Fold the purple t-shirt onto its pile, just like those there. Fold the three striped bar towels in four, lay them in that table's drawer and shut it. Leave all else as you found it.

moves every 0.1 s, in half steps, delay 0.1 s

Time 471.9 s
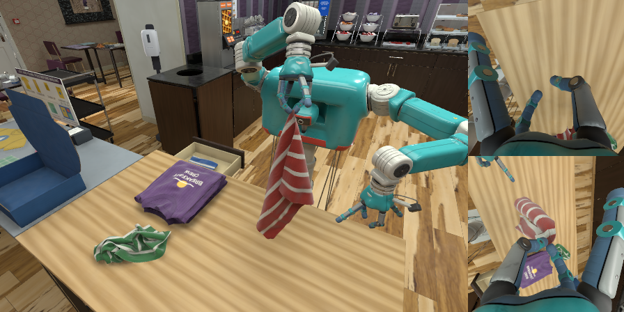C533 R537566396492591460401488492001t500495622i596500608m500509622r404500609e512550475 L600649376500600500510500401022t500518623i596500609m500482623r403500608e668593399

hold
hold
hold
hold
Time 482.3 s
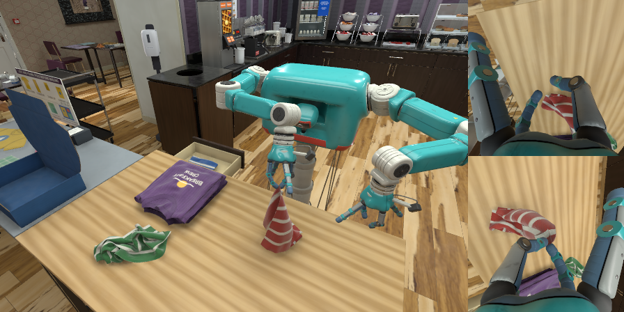C533 R531627392492591460401488492001t500495622i596500608m500509622r404500609e493582471 L600649376500600500510500401022t500518623i596500609m500482623r403500608e668593399

R470528481
R470526481
R469526479
R467526480
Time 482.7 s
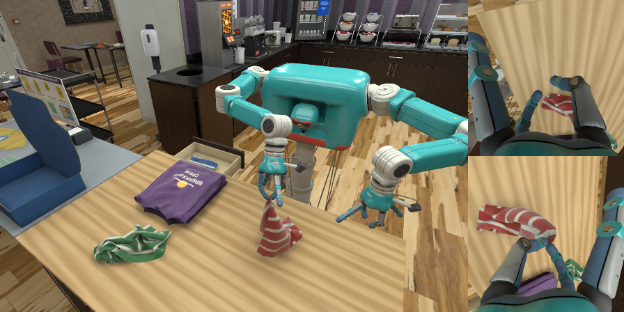C533 R523635386492591460401488491001t500495622i596500608m500509622r404500609e493587471 L600649376500600500510500401022t500518623i596500609m500482623r403500608e668593399

R466526478
R466524478
R470520481
R474518483
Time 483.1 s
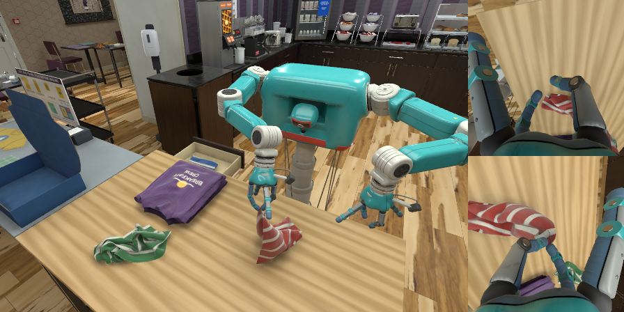C533 R516641381492591460401488491001t500495622i596500608m500509622r404500609e495590470 L600649376500600500510500401022t500518623i596500609m500482623r403500608e668593399

R478514487
R486508492
R494502497
hold
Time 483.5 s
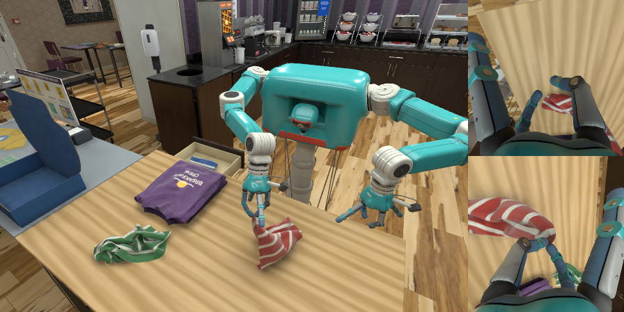C533 R513643379492591460401488491001t500495622i596500608m500509622r404500609e496592470 L600649376500600500510500401022t500518623i596500609m500482623r403500608e668593399

hold
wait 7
L499498503500498500500
R495496503 L493502511500490500500
R489496504 L483506522500482500500
